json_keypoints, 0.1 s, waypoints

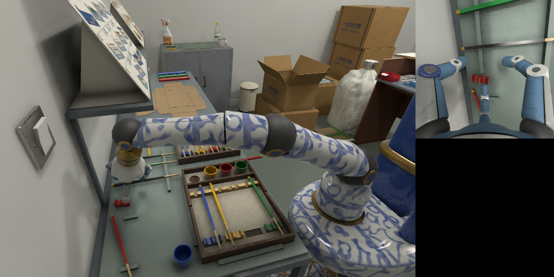R 717 -170 68, 18 -37 -91, -76 53 -37, 71, tips 0 -43 145, 38 22 145, -37 22 145. Base. Camera 608 395 569, -21 -81 -54, -97 25 0
{"arm": {"points": [694.7, -126.1, 177.6, 751.4, -194.2, 84.8, 682.3, -146.0, 51.5], "thumb": [0.0, -43.2, 145.0], "index": [37.7, 21.8, 145.3], "middle": [-37.3, 21.6, 145.4]}, "base": [0.0, 0.0, 0.000]}

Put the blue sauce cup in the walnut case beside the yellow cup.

{"arm": {"points": [700.4, -130.0, 173.0, 758.2, -198.5, 81.2, 689.9, -150.3, 46.8], "thumb": [0.0, -42.3, 144.7], "index": [36.7, 21.2, 145.0], "middle": [-36.7, 21.2, 145.3]}, "base": [0.3, 0.4, -0.001]}
